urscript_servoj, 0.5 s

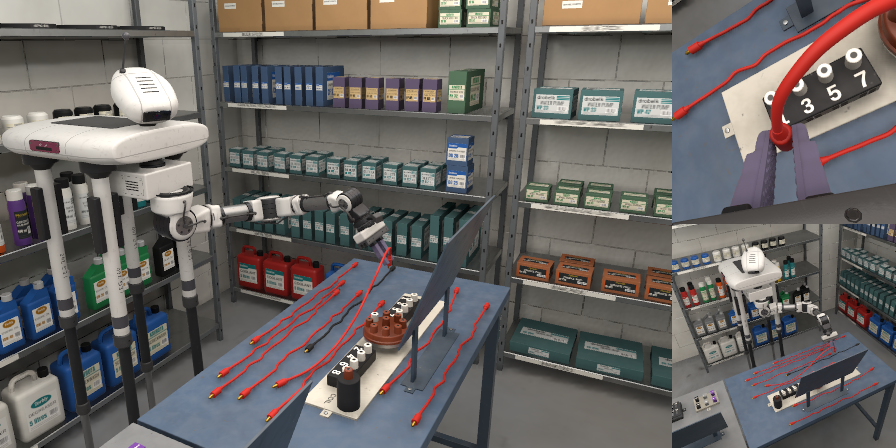R joints -75 84 75 91 -73 -70 0, 843 291 175, 58 3 -81, -20 -96 -18, 15. Torso joints 677. Base. Camera 1472 -1234 835, -45 84 -31, 88 47 -1
servoj([-1.3081, 1.4671, 1.3161, 1.5882, -1.2826, -1.2286, -0.0036])
rq_move(220)
set_torso([0.677])
set_base([0.000, 0.000, 0.0000])

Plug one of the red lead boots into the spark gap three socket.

servoj([-1.2366, 1.3547, 1.2942, 1.5411, -1.1300, -1.0598, -0.2693])
rq_move(254)
